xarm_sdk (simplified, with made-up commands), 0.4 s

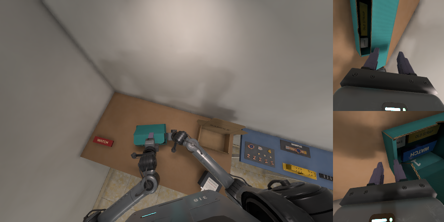R 348 -70 85, 31 25 -92, 16 94 31, 30. L 332 52 234, 63 -12 -77, 75 -14 64, 52. Base. Camera 215 -14 969, 35 -9 -93, -24 -97 0
right.set_servo_cartesian([348.3, -69.7, 84.7, 161.2, 14.1, 165.3])
right.set_gripper_position(273)
left.set_servo_cartesian([332.0, 52.4, 234.2, 140.1, 0.1, 79.6])
left.set_gripper_position(466)
base.move(0.0, 0.0, 0.0)

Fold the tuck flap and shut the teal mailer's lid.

right.set_servo_cartesian([345.3, -68.1, 74.5, 162.5, 14.1, 165.6])
right.set_gripper_position(268)
left.set_servo_cartesian([320.5, 56.7, 194.9, 141.7, 0.0, 79.6])
base.move(0.1, 0.0, 0.0)
